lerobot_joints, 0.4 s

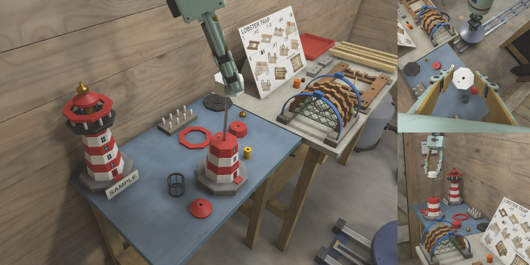R joints -41 56 50 -2 97 -4, 714 580 349, -28 -28 -92, -71 70 0, 68. Torso joints 179. Camera 375 1061 664, 52 -57 -64, -74 -67 0
{"j1.pos": -40.9, "j2.pos": 56.3, "j3.pos": 50.2, "j4.pos": -1.6, "j5.pos": 96.6, "j6.pos": -4.4, "grip.pos": 39, "t1.pos": 179.3}

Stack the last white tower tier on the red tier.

{"j1.pos": -40.9, "j2.pos": 56.5, "j3.pos": 51.0, "j4.pos": -1.6, "j5.pos": 95.5, "j6.pos": -4.4, "grip.pos": 27, "t1.pos": 179.3}
